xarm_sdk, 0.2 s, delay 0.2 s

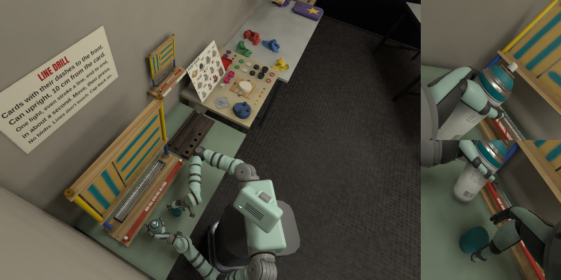R 481 -122 79, 0 0 -100, 99 -12 0, 78, tips 13 -6 104, 18 84 105, 4 84 105. L 601 -38 137, 41 -91 6, -91 -41 1, 58, tips 6 -2 104, 15 -84 106, 4 -60 105. Base. Camera 446 288 1481, -12 -53 -84, -99 7 10
right.set_servo_cartesian([480.7, -122.3, 78.8, 179.9, -0.1, 82.9])
right.set_gripper_position(823)
right.move_thumb(13.0, -6.3, 104.1)
right.move_index(17.5, 84.4, 105.4)
right.move_middle(3.5, 84.2, 105.2)
left.set_servo_cartesian([600.7, -38.2, 137.5, 13.6, -86.6, 100.9])
left.set_gripper_position(609)
left.move_thumb(5.9, -1.9, 104.3)
left.move_index(15.4, -84.3, 105.6)
left.move_middle(4.4, -60.2, 105.3)
base.move(0.0, 0.0, 0.0)

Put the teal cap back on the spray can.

right.set_servo_cartesian([480.2, -122.0, 52.6, 179.9, -0.1, 82.9])
right.set_gripper_position(824)
right.move_thumb(13.1, -6.4, 104.1)
right.move_index(17.5, 84.9, 105.7)
right.move_middle(3.5, 83.8, 105.3)
left.set_servo_cartesian([601.3, -37.8, 131.0, 21.1, -87.0, 92.9])
left.set_gripper_position(451)
left.move_thumb(10.9, -32.2, 104.0)
left.move_index(14.9, -66.0, 107.8)
left.move_middle(4.0, -53.2, 102.3)
base.move(0.0, -0.1, 0.0)
